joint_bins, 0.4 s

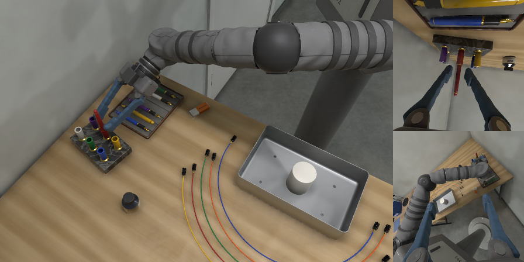R joints 98 40 -35 134 -117 117 40, 347 -69 438, 46 58 -67, 46 -80 -38, 124. L joints 99 -1 -130 66 -154 85 -89, 785 93 94, 77 43 -47, -48 88 1, 33. Camera 666 651 836, -12 -53 -84, -97 23 0

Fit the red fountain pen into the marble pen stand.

128 128 128 128 128 128 128 255 130 128 127 134 128 131 130 82
